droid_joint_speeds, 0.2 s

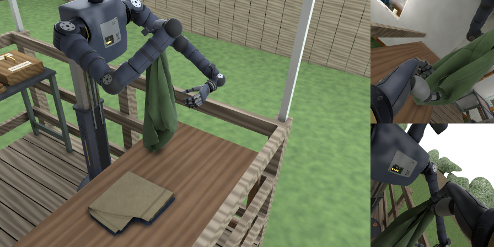R joints 70 17 -40 88 132 -102 -51, 390 -14 639, -37 33 -87, -65 57 50, 0, tips 15 42 124, 21 50 126, 5 48 126, -12 47 122, -28 49 109. L joints 46 30 -61 52 139 -84 -26, 473 98 317, -79 -58 -21, -59 80 0, 59, tips 15 -10 124, 21 -84 125, 4 -84 125, -12 -84 122, -28 -86 109. Torso joints 938. Base. Camera 1187 -1194 1224, -39 71 -59, 87 49 2

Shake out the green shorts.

[0.00, 0.00, 0.00, 0.00, 0.00, 0.00, 0.00, 1.00, 0.000, 0.000, 0.000, 0.000, 0.000, 0.000, 0.000, 0.000, 0.000, 0.000, 0.000, 0.000, 0.000, 0.000, 0.000, -0.07, 0.01, 0.00, 0.15, -0.01, 0.05, 0.03, 0.41, 0.000, 0.000, 0.000, 0.000, 0.006, 0.000, 0.000, 0.000, 0.000, 0.000, 0.006, 0.000, 0.005, 0.005, 0.000, 0.000, 0.000, 0.000, 0.00]
